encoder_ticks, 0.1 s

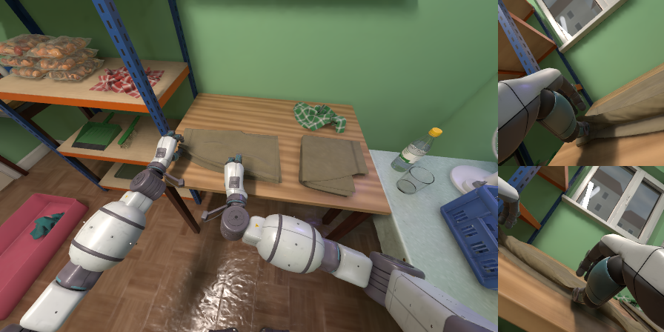R joints 51 24 -70 114 -54 -77 81, 649 55 815, 77 -3 -64, 64 -3 77, 25, tips 21 35 153, 30 81 154, 6 81 154. L joints 28 37 -15 107 -30 -22 65, 776 311 819, 77 -2 -64, -64 3 -77, 26, tips 21 -35 153, 30 -81 154, 6 -81 155. Torso joints 439. Base. Head 0 52. Camera 211 0 1386, 62 0 -78, 0 -100 0
2626,2321,1252,3349,1429,1176,2965,25,21,35,153,30,81,154,6,81,154,2372,2464,1877,3271,1707,1794,2786,26,21,-35,153,30,-81,154,6,-81,155,439,0,0,2048,2048,2636

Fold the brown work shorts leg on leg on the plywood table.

2623,2322,1254,3356,1429,1174,2965,25,21,35,153,30,81,154,6,80,154,2367,2469,1878,3280,1711,1789,2785,25,21,-34,153,30,-81,154,6,-81,155,439,0,0,2048,2048,2636
